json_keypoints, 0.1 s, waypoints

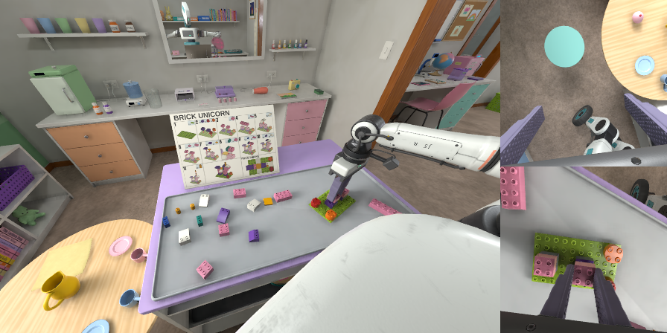R 272 -529 65, 0 0 -100, 3 100 0, 31. L 255 500 180, 0 0 -100, 84 -55 0, 128. Base. Head -37 40. Camera 138 -51 531, 61 -46 -65, -60 -80 0
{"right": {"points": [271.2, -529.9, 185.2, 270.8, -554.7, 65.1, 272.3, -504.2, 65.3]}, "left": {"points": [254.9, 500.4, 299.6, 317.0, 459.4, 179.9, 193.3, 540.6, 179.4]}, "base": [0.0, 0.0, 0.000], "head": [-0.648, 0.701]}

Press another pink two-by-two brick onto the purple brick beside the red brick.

{"right": {"points": [271.2, -530.0, 185.6, 270.7, -549.9, 65.6, 272.0, -509.4, 65.7]}, "left": {"points": [254.2, 500.3, 299.5, 316.3, 459.3, 179.7, 192.6, 540.5, 179.2]}, "base": [0.5, 0.0, 0.000], "head": [-0.646, 0.702]}
